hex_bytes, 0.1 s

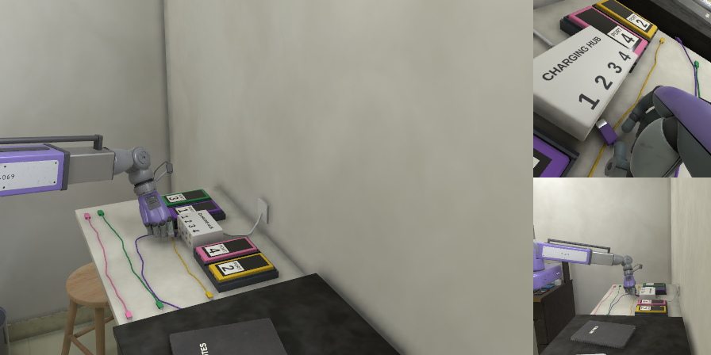R -264 770 1362, 10 96 26, 47 18 -86, 1, tips 18 33 104, 18 63 104, 7 36 87, -9 31 79, -18 32 70. Base. Camera 781, 1 39 92, 100 -3 0

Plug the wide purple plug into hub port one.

8107F87F87BD7DC871E9D800800800800800800800800800800800800800800800800800800
